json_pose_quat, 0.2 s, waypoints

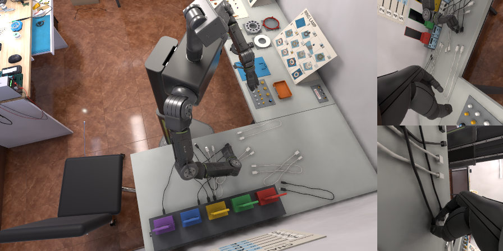R 353 -125 793, 25 53 -81, -90 43 0, 3, tips 13 28 104, 13 49 105, 6 37 56, -9 34 50, -18 34 45. L 336 256 968, 39 18 -90, -42 91 0, 16, tips 13 -19 105, 13 -59 105, 5 -36 62, -8 -34 55, -18 -33 50. Base. Camera 278 -554 2103, -16 34 -93, 91 40 -1
{"right": {"position": [0.353, -0.125, 0.793], "rotation": [0.260, -0.509, 0.804, 0.166], "gripper": 0.003, "thumb": [0.013, 0.028, 0.104], "index": [0.013, 0.049, 0.105], "middle": [0.006, 0.037, 0.056], "ring": [-0.009, 0.034, 0.050], "little": [-0.018, 0.034, 0.045]}, "left": {"position": [0.336, 0.256, 0.968], "rotation": [0.214, -0.212, 0.952, 0.048], "gripper": 0.016, "thumb": [0.013, -0.019, 0.105], "index": [0.013, -0.059, 0.105], "middle": [0.005, -0.036, 0.062], "ring": [-0.008, -0.034, 0.055], "little": [-0.018, -0.033, 0.050]}, "base": [0.000, 0.000, 0.000]}

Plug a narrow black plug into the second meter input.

{"right": {"position": [0.354, -0.126, 0.813], "rotation": [0.260, -0.512, 0.802, 0.166], "gripper": 0.000, "thumb": [0.013, 0.035, 0.102], "index": [0.014, 0.043, 0.103], "ring": [-0.008, 0.034, 0.051]}, "left": {"position": [0.336, 0.257, 0.968], "rotation": [0.214, -0.213, 0.952, 0.048], "index": [0.012, -0.059, 0.105], "middle": [0.005, -0.037, 0.062]}}
